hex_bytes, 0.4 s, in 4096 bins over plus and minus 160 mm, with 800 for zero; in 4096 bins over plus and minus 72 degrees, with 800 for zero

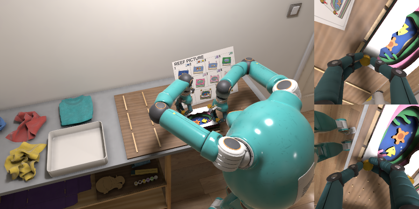R 298 1074 948, 0 100 -2, -65 1 76, 13, tips 0 -16 145, 12 13 145, -12 17 147. L 115 1075 1016, 0 100 1, 71 0 -70, 14, tips 0 15 145, 12 -15 146, -12 -17 146. Base. Camera 1174, -3 71 71, 100 4 0

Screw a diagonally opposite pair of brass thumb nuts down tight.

80A8027E68097FE7F2FD68006C68A38008CC85C8009208777F88047E58008017F6FB780093389A80072685B800701867800800800
